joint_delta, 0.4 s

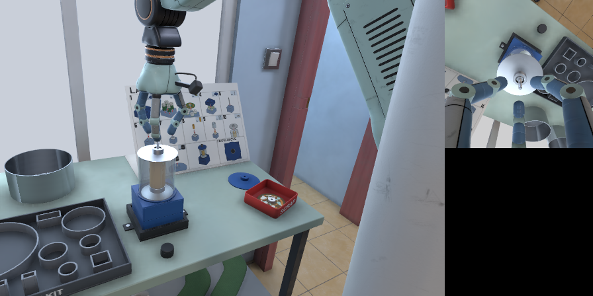R joints -19 24 87 -2 64 -74, 500 171 249, 0 0 -100, -7 100 0, 40, tips 0 -28 146, 24 14 147, -25 14 147. Torso joints 309. Camera -107 358 503, 79 -46 -41, -46 -88 10

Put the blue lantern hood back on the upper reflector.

R558488466506545439501i500500500m500500500
